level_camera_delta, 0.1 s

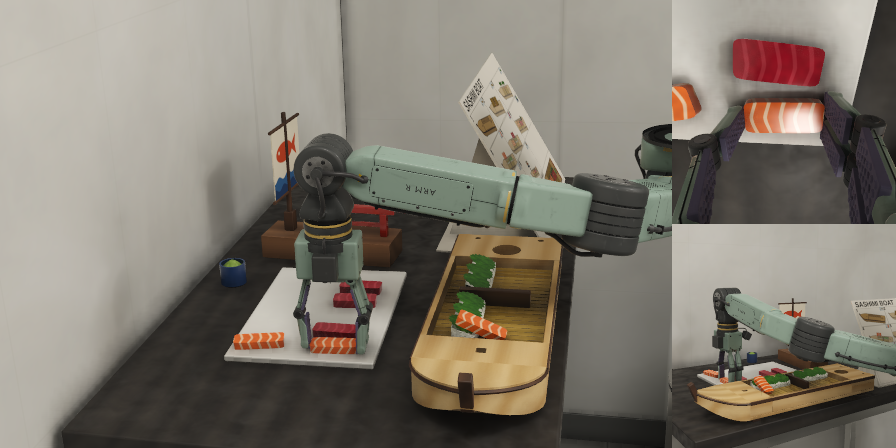R -33 621 1262, 0 100 0, 99 0 -15, 65. Base. Camera 652, -2 34 94, 100 5 0

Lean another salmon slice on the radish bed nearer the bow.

R501484500500500500498
